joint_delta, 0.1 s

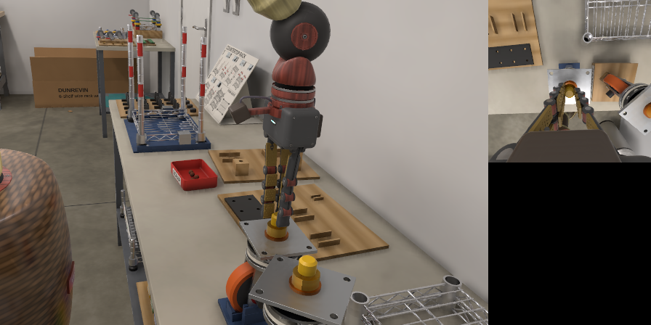R joints 9 10 33 98 0 40 -17, 540 -76 205, 0 0 -100, 14 -99 0, 20. Torso joints 248. Base. Camera 338 -684 542, 20 90 -38, 98 -19 7

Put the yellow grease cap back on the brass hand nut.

R498514506494500488502480 B500500500
